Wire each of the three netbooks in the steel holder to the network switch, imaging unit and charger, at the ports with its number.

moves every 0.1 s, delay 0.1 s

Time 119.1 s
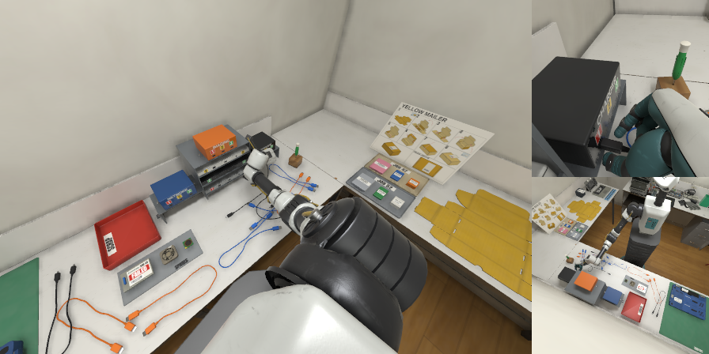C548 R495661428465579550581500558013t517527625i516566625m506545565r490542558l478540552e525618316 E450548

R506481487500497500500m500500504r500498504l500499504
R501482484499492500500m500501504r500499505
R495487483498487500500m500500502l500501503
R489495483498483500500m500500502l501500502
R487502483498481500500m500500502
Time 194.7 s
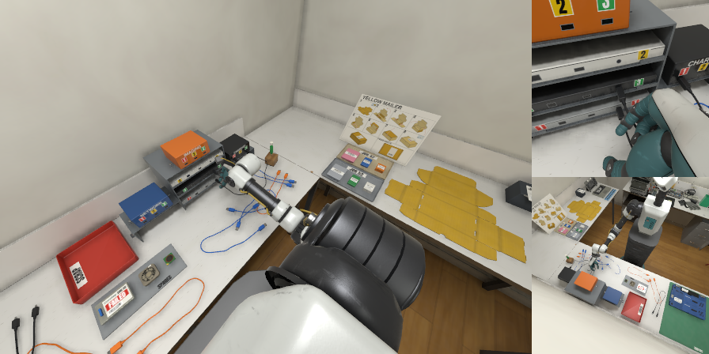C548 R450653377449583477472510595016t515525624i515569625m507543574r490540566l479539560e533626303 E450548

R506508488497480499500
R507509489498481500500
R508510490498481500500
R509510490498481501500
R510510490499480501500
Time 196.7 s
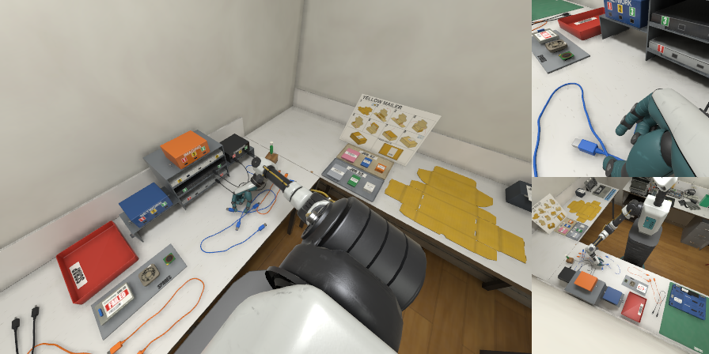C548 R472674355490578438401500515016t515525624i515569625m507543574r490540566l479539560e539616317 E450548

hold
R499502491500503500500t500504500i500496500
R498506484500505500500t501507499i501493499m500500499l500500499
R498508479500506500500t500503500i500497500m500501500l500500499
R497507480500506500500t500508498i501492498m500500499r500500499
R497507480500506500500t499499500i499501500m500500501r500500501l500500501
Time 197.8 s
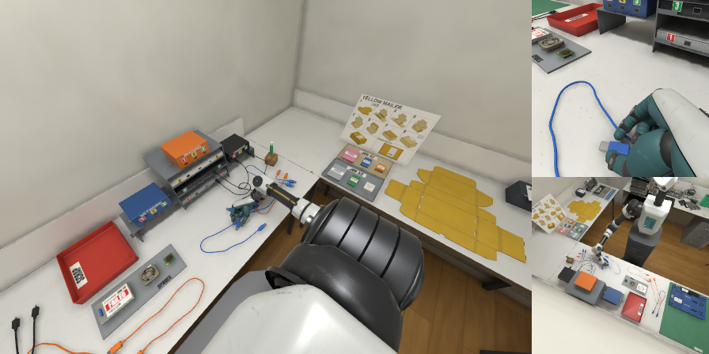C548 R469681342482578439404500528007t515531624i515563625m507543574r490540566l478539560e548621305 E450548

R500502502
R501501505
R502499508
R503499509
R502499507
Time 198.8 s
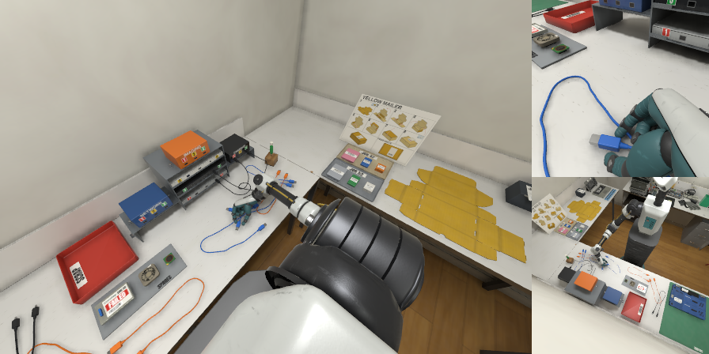C548 R470683345483578439404500528010t515529624i515565625m507543574r490540567l479539560e545621307 E450548

hold
hold
R499500499t499499500
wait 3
Rt499504500i500496500
hold
Rt499505500i500495500
Rt499505500i500495500
Rt499505500i501495500
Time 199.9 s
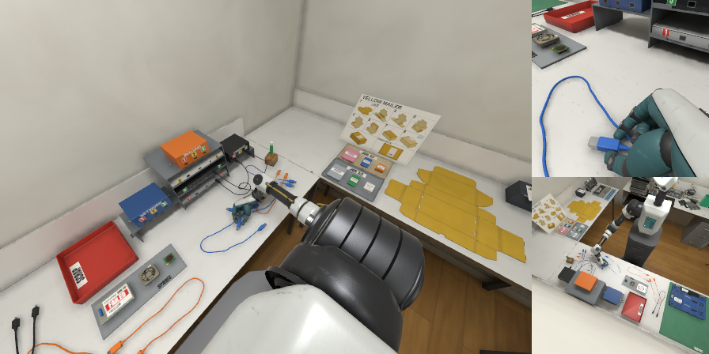C548 R470683345483578439404500528006t516531624i515561625m507543574r490540567l479539560e545621307 E450548

Rt499503499i500497499r500500499
Rt500510497i502490497m500500498r500500498l500500498
Rt500515495i502485495m500500497r500500497l500500497
R499498499t500517495i503484495m500500497r500500497
R499496499m500500497r500500497l501500497
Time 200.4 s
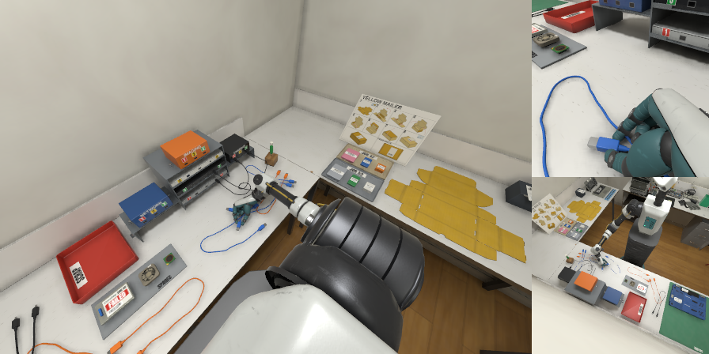C548 R470683345483578439404500528003t516533625i516558626m507543573r490540565l479539558e545621307 E450548

R500495499t500514496i502487495m500500497r500500497
R500495499t500510498i501490497m500500497r500500497l501501498
Rt500508498i501492498m500500497r500500497l500500498
Rm500500497l500500498
Rt500509497i501490497m500500497r500501498l500501498
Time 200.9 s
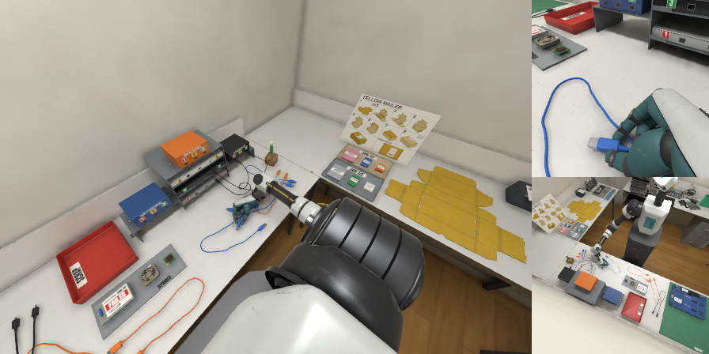C548 R470682345483578439404500528003t515533625i516559626m507544568r490540560l479540555e546621307 E450548

Rm500501498
R500498500t501512497i502488496
R501494502499500500500t501515496i503485495m500501499r500501499l500501499
R502488504498500501500m500500498
R504477509495500502500t501515495r500501498l500501499
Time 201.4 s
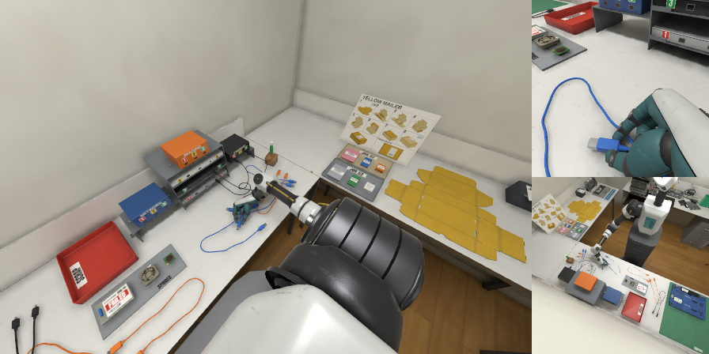C548 R470682346483577439404500528003t515534625i516559626m507545565r490541558l479541552e546620308 E450548

R507468512493499502500
R508464515492499502500
R509464514492500501500r499501499l500500499
R509464514492500501500
R509463514492500501500
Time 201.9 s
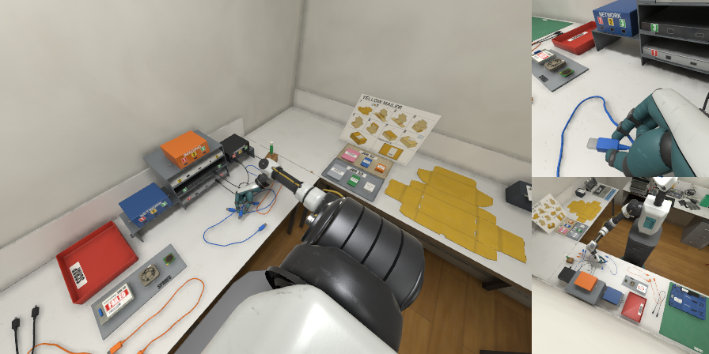C548 R474667351481569431404500527003t515534625i517559626m507545563r490542556l478542551e550613316 E450548

R510463514492501501500
R510463514493501501500
R511464513493501501500
R511465513493501501500
R511464512493500501500
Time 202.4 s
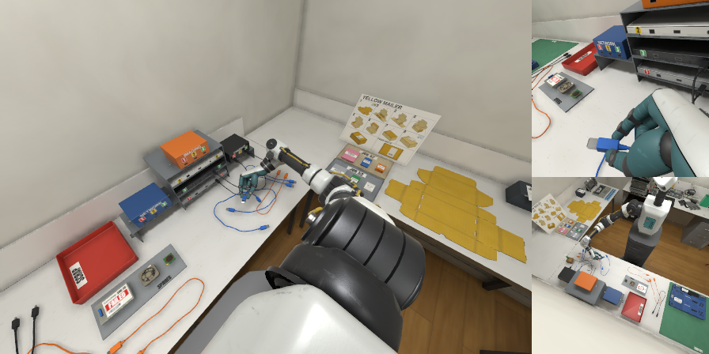C548 R480647359478558422404502528003t515534625i517559626m507545563r490543556l478542551e554602325 E450548

R511463511492500501500
R512463509492500501500
R512463508492500500500
R512463506493499500500
R511462505492499500500t501516495i501483494m500501499
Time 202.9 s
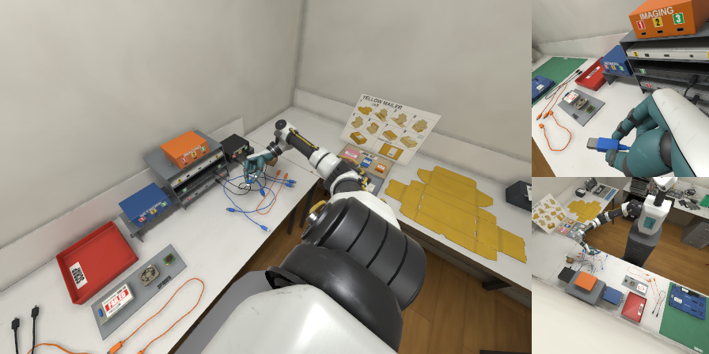C548 R485630364477548415404505528003t515534625i517559626m507545563r490543556l478542551e557594330 E450548

R510462504492499500500t501519493i502480492
R509461503491499500500t501515495i502484494
R509461502492498500500
R508461501492498500500
R507461500492498500500i503485495
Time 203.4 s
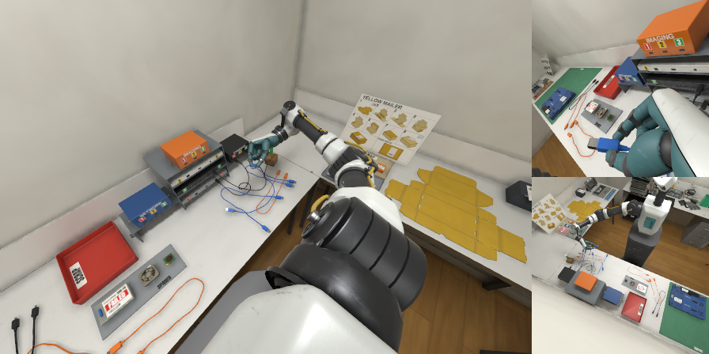C548 R491611367479536409404508525003t515534625i516558626m507545563r490543556l478542551e559585334 E450548

R506461500492499500500
R504461499492499500500
R503460499492498500500
R501460498492498500500
R500459498492498500500
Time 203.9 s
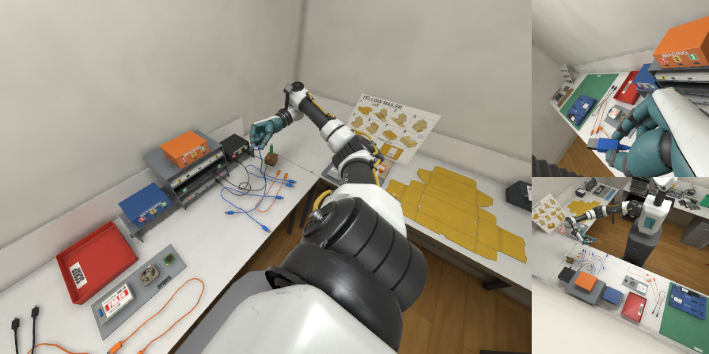C548 R493591367482523404403512521003t515534625i517559626m507545563r490543556l478542551e560579336 E450548

R498460497493499500500
R496461497494499500500
R495460496494499499500
R495460495494499499500
R495460495494499499500
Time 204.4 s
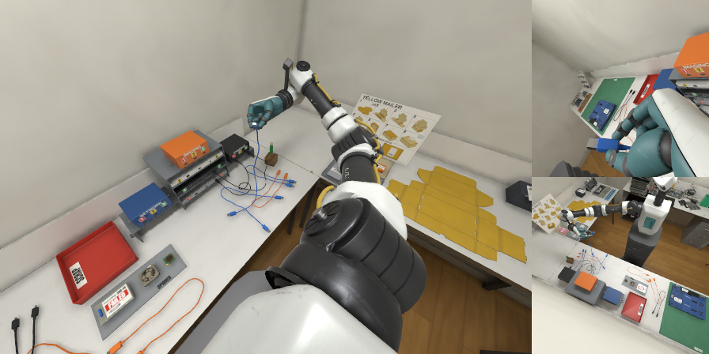C548 R492569366484510402403515517003t515534625i517559626m507545563r490543556l478542551e558573339 E450548

R494460495495499500500
R494460494496499500500
R494460492496499500500
R495461492496500500500
R496462491496500500500
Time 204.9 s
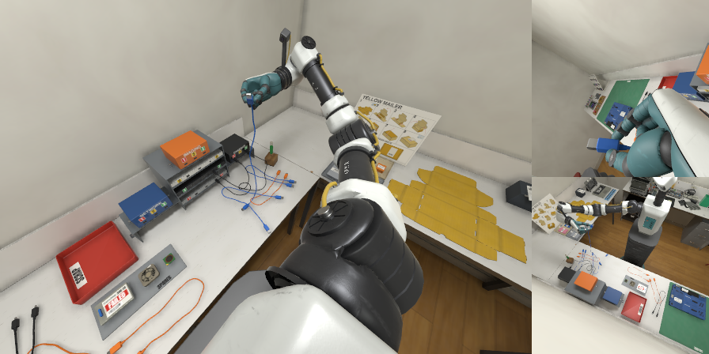C548 R490551364486503401402517514003t515534625i517559626m507545563r490543556l478542551e556570340 E450548

R497467492
R497474493498500500500t502516495i502483494
R497480494t502519493i502481492
R498486495t503522492i503478491
R499492497499500500500t503524491i504476490
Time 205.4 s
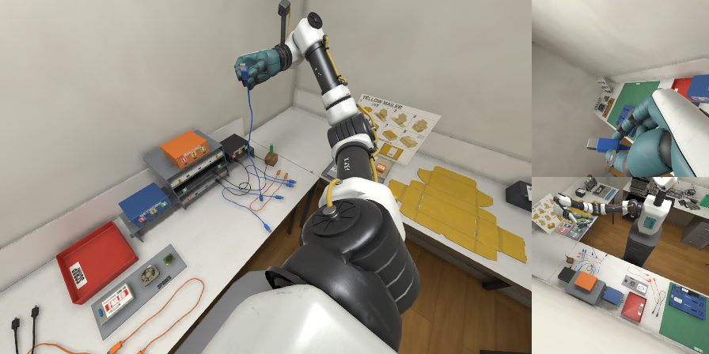C548 R489536361486499401402518514003t515534625i516558626m507545562r490543556l478542551e554567342 E450548

Rt502516495i503484494
Rt502515496i503485495
hold
Rt501515495
hold
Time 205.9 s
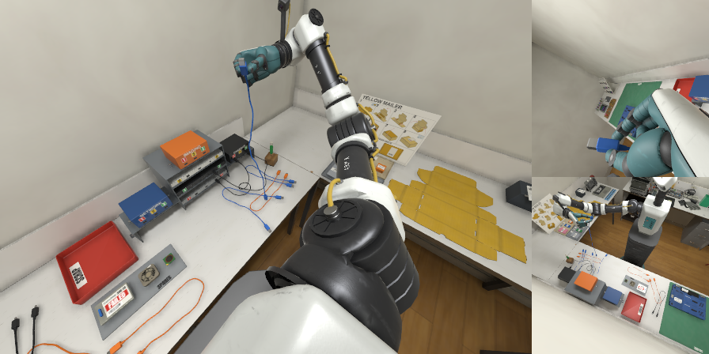C548 R488534361486498401402518513003t515534625i517559626m507545562r490543556l478542551e554567342 E450548

R499498497
hold
R500498497
hold
hold
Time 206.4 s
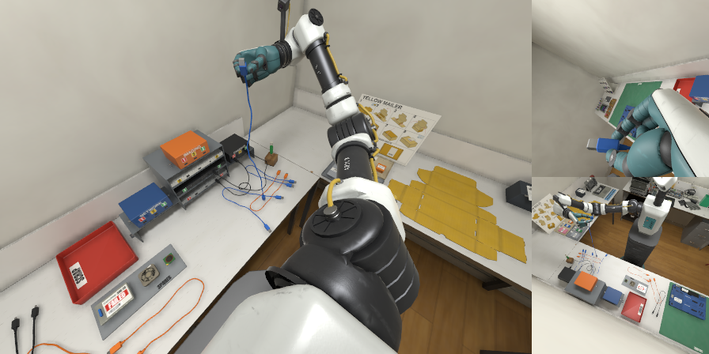C548 R488534361486498401402518513003t515534625i517559626m507545562r490543556l478542551e554567342 E450548

hold
hold
hold
hold
hold
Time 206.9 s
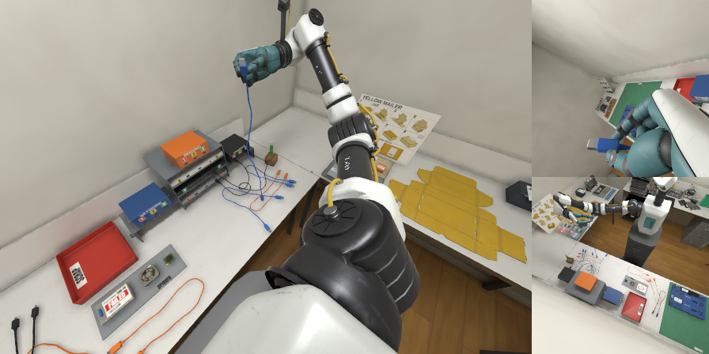C548 R488534361486498401402518513003t515534625i517559626m507545562r490543556l478542551e554567342 E450548

hold
hold
hold
Rt502515495
hold
